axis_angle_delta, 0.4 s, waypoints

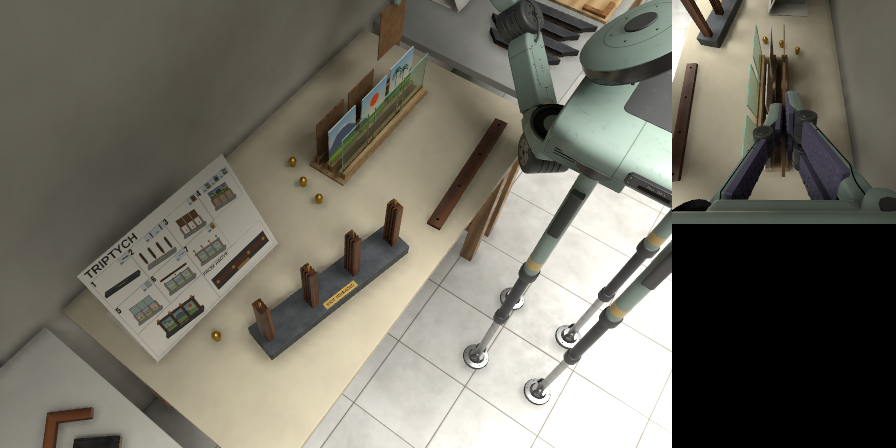R 750 -77 353, 1 71 -71, 100 -1 0, 2. Base. Camera 89 1081 1360, 31 -42 -85, -80 -59 0

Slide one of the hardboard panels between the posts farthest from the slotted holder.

position: -4.0 14.8 1.0; rotation: 0.25 -0.03 -0.97 2.2; gripper: 0.0
base: 0.0 0.0 0.0
